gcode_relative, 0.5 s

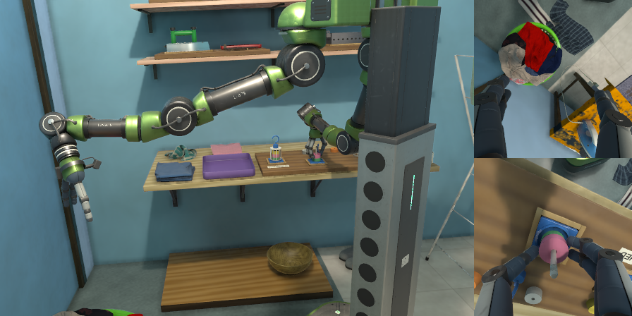R 513 -432 72, 1 0 -100, 18 98 1, 43, tips 0 -30 145, 12 29 147, -12 29 147. L 404 795 222, 0 0 -100, -100 0 0, 126, tips 0 75 145, 12 -74 147, -12 -74 147. Base. Camera -668 1106 676, 73 -62 -30, -66 -75 -4

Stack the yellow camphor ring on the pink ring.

T1 G91 G1 X9.2 Y-2.9 Z14.5 A8.5 B-1.9 C-5.2 S53.3
T1 M100 (thumb) 0.0 -3.8 0.0
T1 M100 (index) 0.0 3.7 0.0
T1 M100 (middle) 0.0 2.7 0.0
